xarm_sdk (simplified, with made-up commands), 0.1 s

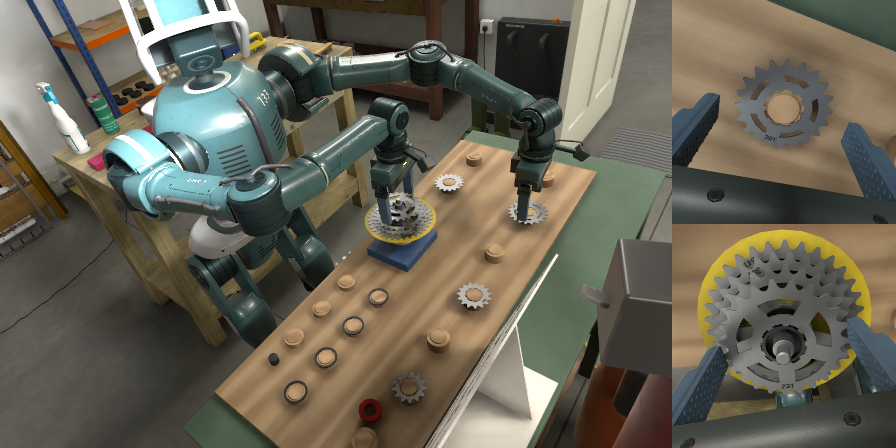R 396 120 142, 0 1 -100, 13 -99 -1, 96. L 598 335 68, 1 0 -100, 11 -99 0, 98. Base. Camera 868 -501 774, -56 51 -65, 76 62 -17
right.set_servo_cartesian([395.9, 119.7, 142.3, -179.3, -0.1, 7.4])
right.set_gripper_position(741)
left.set_servo_cartesian([598.3, 334.9, 68.1, -180.0, -0.3, 6.2])
left.set_gripper_position(758)
base.move(0.0, 0.0, 0.0)

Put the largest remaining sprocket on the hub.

right.set_servo_cartesian([395.9, 119.7, 137.3, -179.3, 0.0, 7.4])
right.set_gripper_position(696)
left.set_servo_cartesian([598.0, 334.9, 68.5, -180.0, -0.3, 6.2])
base.move(0.0, 0.3, 0.0)
